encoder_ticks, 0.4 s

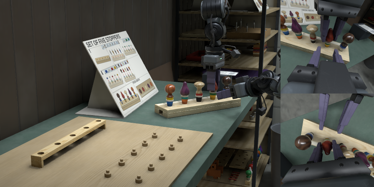R joints 93 21 -134 105 -47 -8 -170, 395 -139 83, 0 1 -100, 33 94 1, 34. L joints 25 22 -103 94 45 -22 32, 351 -100 63, 70 -62 -36, -67 -74 0, 43. Torso joints 687. Base. Camera 370 1478 439, 18 -96 -23, -98 -18 -1
3105,2284,518,3246,1516,1958,110,34,2330,2300,876,3118,2558,1793,2411,43,687,0,0,2048

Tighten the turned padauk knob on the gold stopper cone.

3124,2267,486,3249,1545,1968,85,24,2329,2299,876,3116,2558,1794,2412,43,687,0,0,2048
